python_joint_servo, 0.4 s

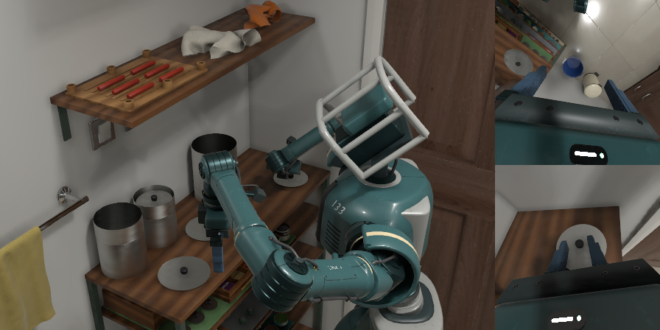R joints 69 98 -100 114 -145 95 132, 240 -642 62, -18 -80 -58, -97 23 0, 36. L joints 127 44 -95 107 -58 101 -115, 379 171 329, 0 0 -100, 0 100 0, 110. Torso joints 391. Base. Camera 224 1253 1176, 7 -86 -50, -100 -7 -2
right.servo_j([1.198, 1.712, -1.741, 1.987, -2.533, 1.659, 2.302])
right.gripper.move(0.036)
left.servo_j([2.218, 0.762, -1.666, 1.866, -1.017, 1.768, -2.004])
left.gripper.move(0.110)
torso.move(0.391)
base.move(0.000, 0.000, 0.000)

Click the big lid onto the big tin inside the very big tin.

right.servo_j([1.185, 1.707, -1.752, 1.958, -2.541, 1.625, 2.305])
left.servo_j([2.218, 0.761, -1.667, 1.865, -1.017, 1.768, -2.004])
